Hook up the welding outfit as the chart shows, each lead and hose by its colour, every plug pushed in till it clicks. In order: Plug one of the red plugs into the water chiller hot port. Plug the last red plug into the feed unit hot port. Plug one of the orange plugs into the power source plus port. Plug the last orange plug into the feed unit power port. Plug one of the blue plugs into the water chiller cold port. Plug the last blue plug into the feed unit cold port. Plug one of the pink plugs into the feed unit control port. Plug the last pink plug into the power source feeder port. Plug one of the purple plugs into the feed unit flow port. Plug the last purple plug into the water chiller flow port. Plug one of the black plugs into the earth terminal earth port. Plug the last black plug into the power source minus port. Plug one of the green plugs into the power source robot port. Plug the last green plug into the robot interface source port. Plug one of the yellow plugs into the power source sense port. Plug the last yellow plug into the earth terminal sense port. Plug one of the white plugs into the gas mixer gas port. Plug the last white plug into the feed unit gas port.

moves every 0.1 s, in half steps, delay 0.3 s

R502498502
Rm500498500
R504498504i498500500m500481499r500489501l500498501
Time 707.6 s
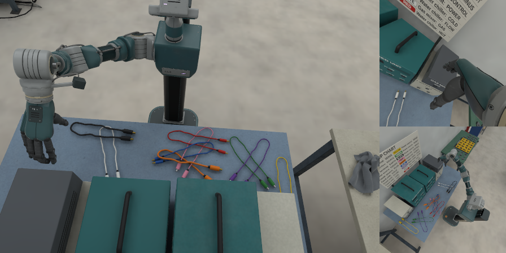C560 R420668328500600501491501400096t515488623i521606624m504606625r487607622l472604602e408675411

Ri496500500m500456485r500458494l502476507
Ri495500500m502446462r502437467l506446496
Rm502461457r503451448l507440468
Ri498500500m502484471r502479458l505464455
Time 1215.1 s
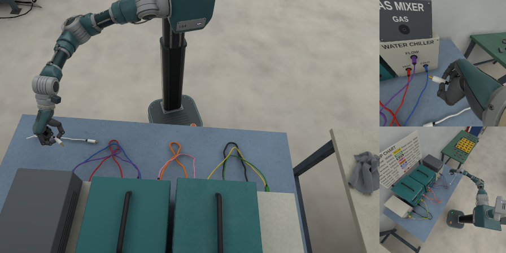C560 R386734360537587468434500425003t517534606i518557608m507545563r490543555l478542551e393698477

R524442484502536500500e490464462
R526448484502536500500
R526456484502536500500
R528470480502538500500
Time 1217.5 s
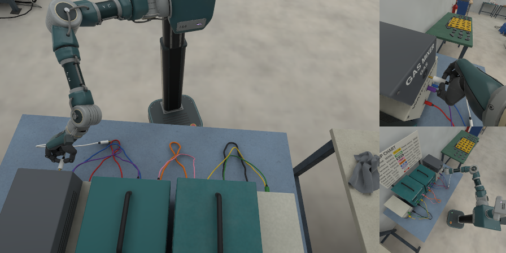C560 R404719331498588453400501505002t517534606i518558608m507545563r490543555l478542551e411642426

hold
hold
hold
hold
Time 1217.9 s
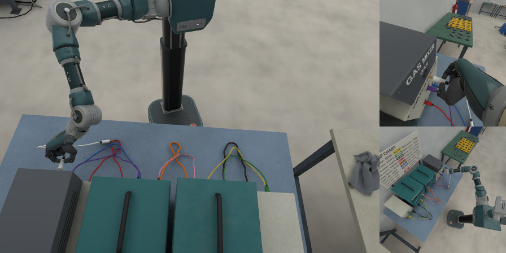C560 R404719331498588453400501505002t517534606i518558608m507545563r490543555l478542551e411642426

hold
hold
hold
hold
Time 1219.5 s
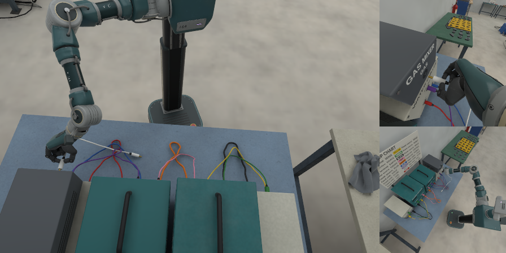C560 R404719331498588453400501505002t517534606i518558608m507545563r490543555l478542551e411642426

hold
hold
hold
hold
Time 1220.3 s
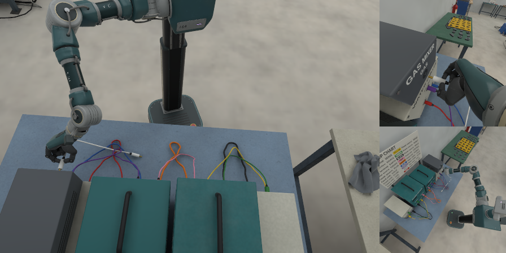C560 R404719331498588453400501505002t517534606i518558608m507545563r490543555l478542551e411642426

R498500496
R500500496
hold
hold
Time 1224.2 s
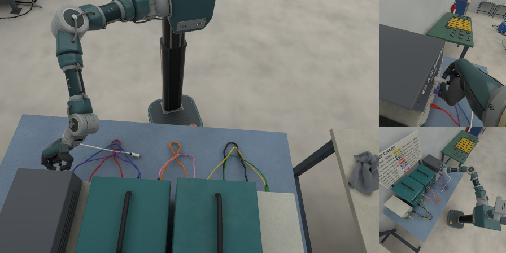C560 R403718323497588452400501508002t515535606i518558609m507545563r490543555l478542551e417643420

Rt500496501i500501499
Rt500494500i499506499m500499502r500499501l500499501
Rt501493500i499509499m500499505r500499502l500500503
Rt502495500m500500506r500498506l500499504
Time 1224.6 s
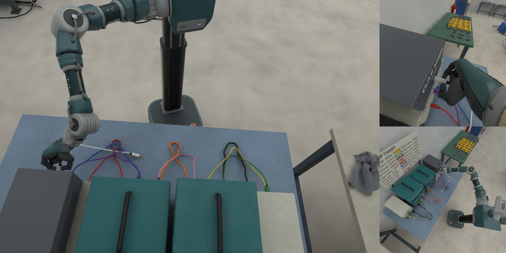C560 R403718323497588452400501508007t514532606i518561609m507545563r490543555l478542551e416643420

Ri500502500m500500506r500499504l501498506
R500496506t502500500m500500505r500499506l501498504
R502484512m500499505r500499505l500500502
R504470520t501500500r500499503l500500502
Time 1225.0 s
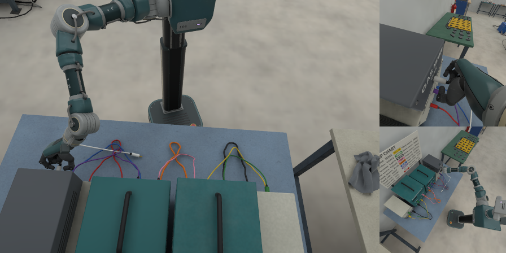C560 R403718324497588452400501508017t516525606i517570608m507545569r490541561l478541556e416643420

R502458530r500500502
R502456540r500500501
R502462560l501499501
R504470576500498502500
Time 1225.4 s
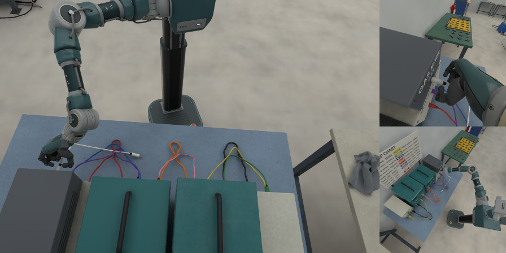C560 R403714326497588452400501508016t517525606i517569608m507544574r490540565l478540559e414641422

R503478590500496502500
R501482596500496500500
R503488588500496500500
R506492570500496500500
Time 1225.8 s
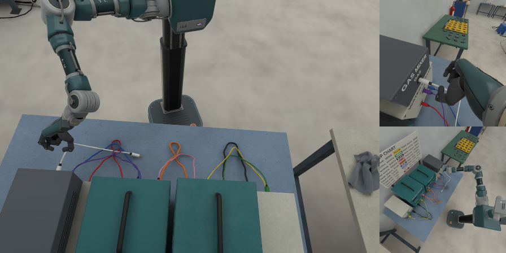C560 R403706341497588452400500506016t517525606i517569608m507544574r490540566l479539560e401642438

R506496540
hold
hold
hold
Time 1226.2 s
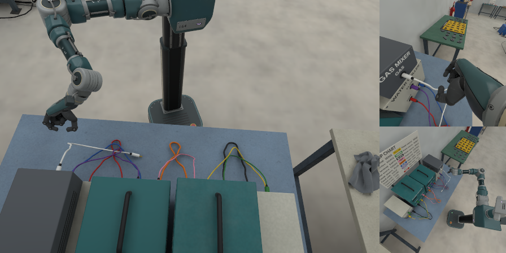C560 R404704356499587452400501504016t517525606i517569608m507544574r490540566l479539560e392660451

R510508506500490500500
R520518512502480500500
R528528516504472500500
R534530516504466500500e500586530
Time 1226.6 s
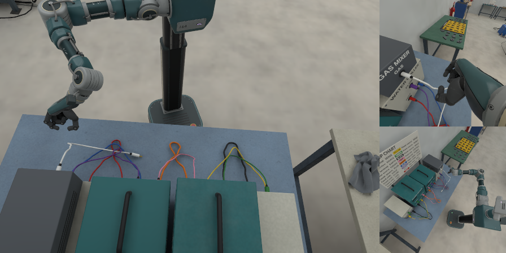C560 R405705356500588452400500501016t517525606i517569608m507544574r490540566l479539560e391663452

R536534516504464500500
R538532518504464502500
R538532518504464502500
R538534518502464502500
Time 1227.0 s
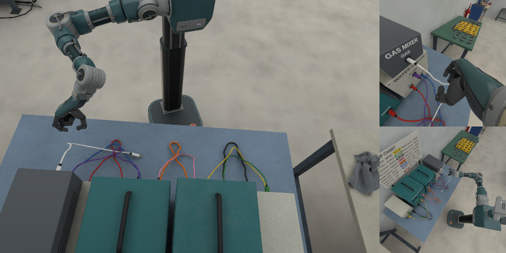C560 R411711358509589456402501481016t517525606i517569608m507544574r490540566l479539560e391677456

R536534516502464502500
R536532516504464502500i500499499
R538532516504464502500i500499500e500518528
R540534516502464502500t500501500
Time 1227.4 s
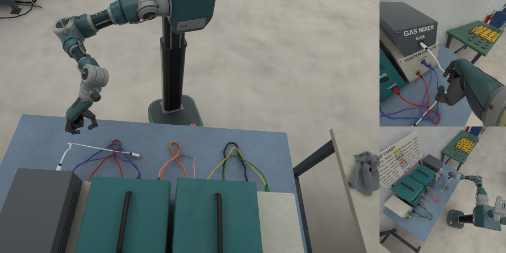C560 R420719362520591463411500454016t517525606i517569608m507544574r490540566l479539560e392690464

R538538512502464502500
R538540508504464502500t500500501
R538542502504464504500
R538544498502464504500
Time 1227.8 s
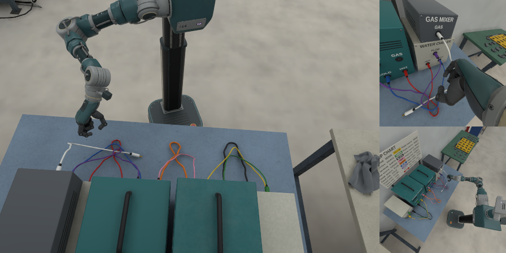C560 R428727365527592471427500432015t517526606i517568608m507544574r490540566l479539560e392693468

R538544496502464504500e496482490
R540544496502464504500t500501500e494474482
R540546496502464504500
R540546496502464504500
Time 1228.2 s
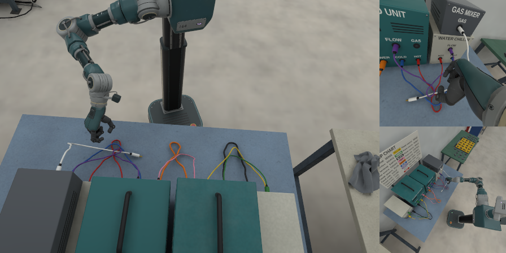C560 R434735365530593480445500417015t517526607i517568608m507544574r490540566l479539560e392693468

R538544496500464506500
R538546496500464506500t500500499
R536550496500466504500i500499500
R534554498500468502500
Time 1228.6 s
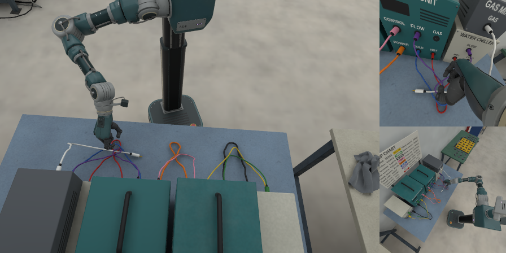C560 R443745365531595490469500405014t517526607i517568608m507544574r490540566l479539560e391687463

R528556500500472500500
R520548502500478500500
R512528502498486500500
hold
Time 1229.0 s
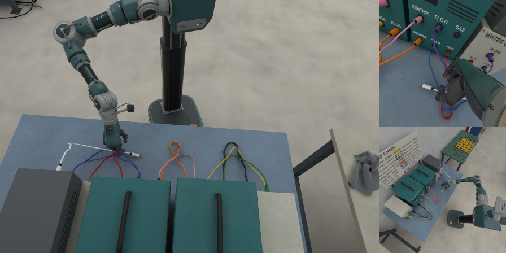C560 R450758364530596499495500400014t517526606i517567608m507544574r490540566l479539560e394690457

R502500502500500500500
hold
hold
R502512502500504500500
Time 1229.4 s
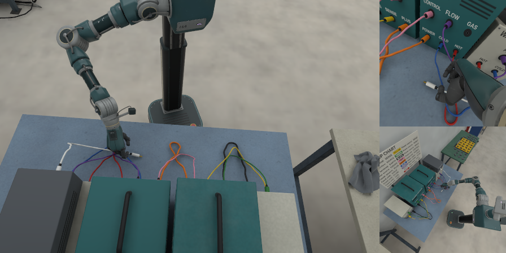C560 R452762364530595500502500400014t517526606i517567608m507544574r490540566l479539560e395693456

R506526502500506500500
R510538504500510500500
R510542502500510502500
R510546502500510502500
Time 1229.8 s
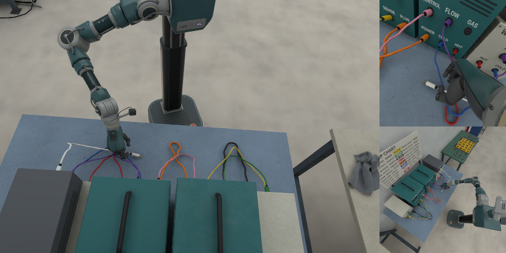C560 R452764364530595500500500400014t517526606i517567608m507544574r490540566l479539560e395694456

R510544502498510500500
R510538502498508500500
R508530502
R508520502
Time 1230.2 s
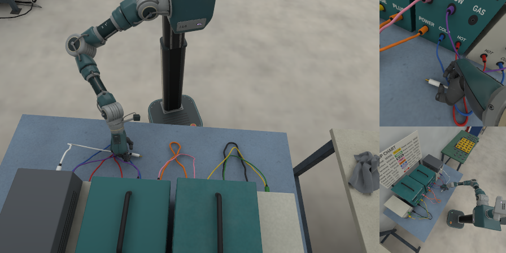C560 R454775364529596498492500400014t517526606i517567608m507544574r490540566l479539560e401706458

R506516502
hold
hold
R502500504l500500499
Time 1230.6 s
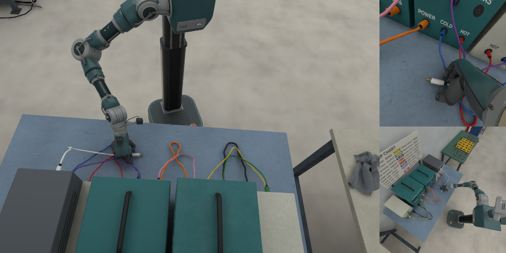C560 R455780363529596497490500400014t517526606i517567608m507544574r490540566l479539560e404711459

hold
hold
hold
R504502504
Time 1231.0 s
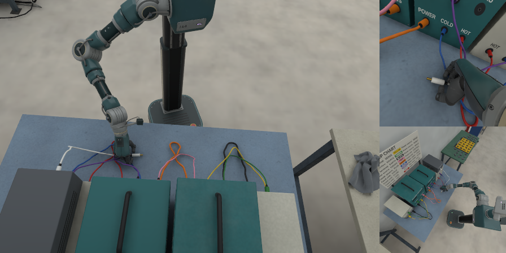C560 R455780363529596497490500400014t517526606i517567608m507544574r490540566l479539559e404711459

R504504504i500501499
R504504504
R502504504
hold
R502502504l501500500
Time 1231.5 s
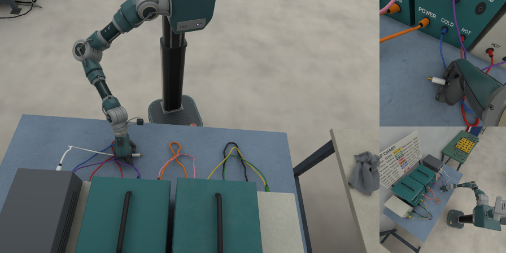C560 R456781364529596497490500400014t517526606i517568607m507544574r490540566l479539559e404712459

Rt500502500i500498500
Rt500505501i500496501
Rl499500500
Rt501503500i501495500
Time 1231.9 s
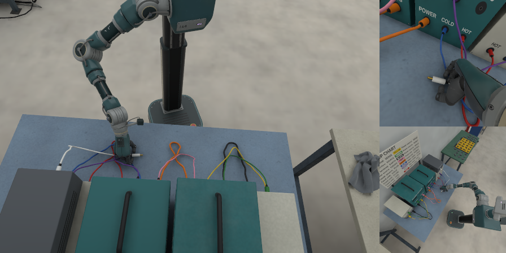C560 R456781364529596497491500400015t517526606i517568607m507544574r490540566l479539559e404712459

Ri501494500
Rl501500500
R502502504t500502500i500494500l501500500
Ri501494499
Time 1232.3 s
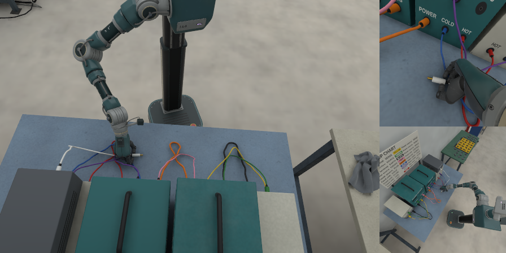C560 R456781364529596497491499400008t518531607i518564608m507544574r490540566l478539560e404712459

Rt500503500i501493499
Rt500502500i500499499
Rt500506496i501492495m500500499r500500499l500500499
Rt502513493i503485491m500500497r500500497l500500497
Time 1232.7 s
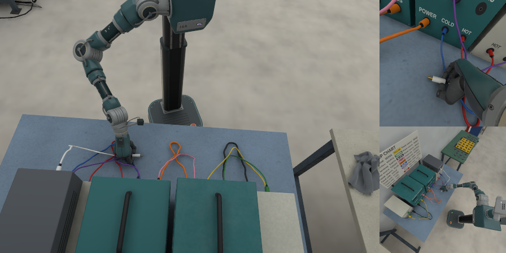C560 R456781363529596497491499400004t518533607i518560609m507544574r490540566l479539560e404712459

Rt502517489i504480487l501500497
Rt502517490i504481488m500500497r500500497
Ri504482489m500500497r500500497l501501498
Rm500500497l500500498
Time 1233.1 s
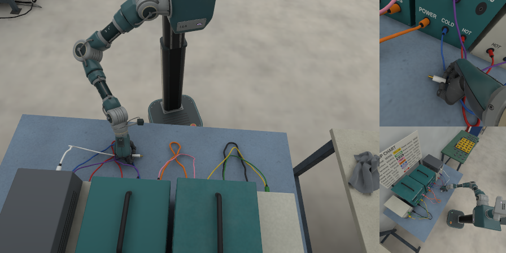C560 R456781363529596497491499400001t518535606i518559608m507544571r490540563l479539557e404712459

Rm500500497r500500497l500500498
Rl500500498
Rt501512494i503487493m499500500r500501500l501500500
Rt500501498i501498498m500499503r500500502l500500502
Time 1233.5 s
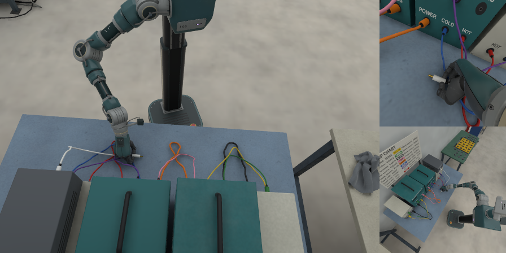C560 R456781363529596497491499400001t519536606i518559608m507544568r490540560l479540555e404712459

Rt499494501i498506500m500500506r499501505
Rt499493501i496508500m500500506l500500502
Rt499493502i497507500r500501504l500500503
Rt499497500i497505500r500500502l500500503
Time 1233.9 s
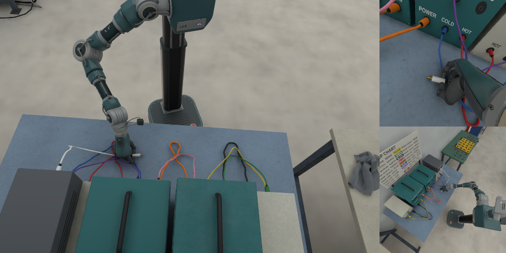C560 R456781364529596497491500400004t518533606i520561607m506543570r490540562l479540556e404712459

Rt500500499r500499501l501499503
R500500502500502498500l501499503
R500500502500502492500i499500500
R502500502500500484500
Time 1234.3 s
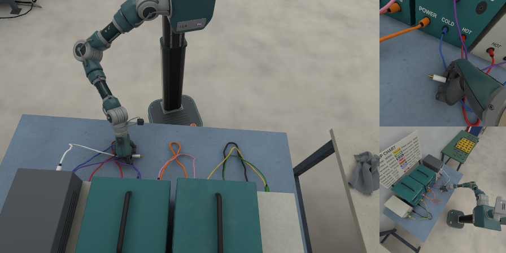C560 R456781364529596497490500400013t517528607i517567607m506543574r490541566l478540560e404712459

R502500502498500476500i499499500l501500500
R502502502498500472500
R502502502498502474500i499499501l500500499
R502504502498502478500
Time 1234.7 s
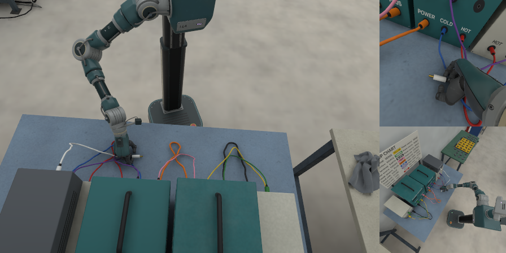C560 R456781364536593496490500400013t517528606i517567607m506543574r490540566l479539562e404711459

Rl500500499
R504506504502500494500i499499500l500500499
R504506504m500501501l500500499
Rr500501501l500500499
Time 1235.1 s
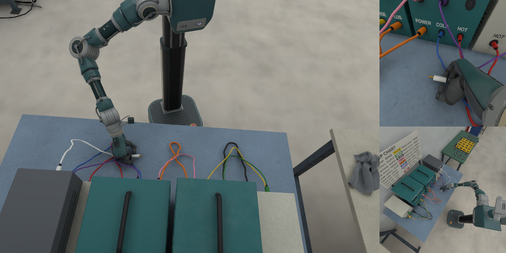C560 R457780363551586494489500401012t518528606i517566608m506543574r490540565l479539561e402708459

Ri499500499
Rl500500499
hold
Rm500500501r500500502
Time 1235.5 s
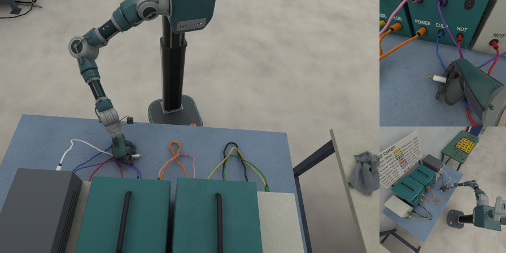C560 R456780363551586495489500401012t517528606i517566608m506544574r490540565l479539560e401707459

hold
R504506500i499499500
R504508498
R504508496r500501501
